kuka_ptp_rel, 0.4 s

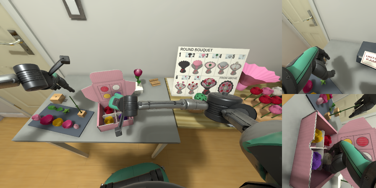R joints 63 34 -81 119 19 -71 21, 461 7 39, 41 -27 -87, 54 84 0, 28, tips 15 17 125, 15 77 126, 6 44 74, -10 40 66, -21 39 59. L joints 121 60 -125 116 45 -64 115, 570 253 134, 26 -18 -95, -78 -62 -10, 27, tips 15 -18 124, 15 -76 125, 6 -43 74, -10 -41 66, -22 -39 59. Torso joints 221. Base. Camera 148 -19 488, 64 -18 -75, -23 -97 3

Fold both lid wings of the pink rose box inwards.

R: PTP_REL {A1 0.98, A2 0.02, A3 1.03, A4 1.04, A5 1.65, A6 -1.40, A7 -0.55}
R: GRIP(28.2)
L: GRIP(27.2)
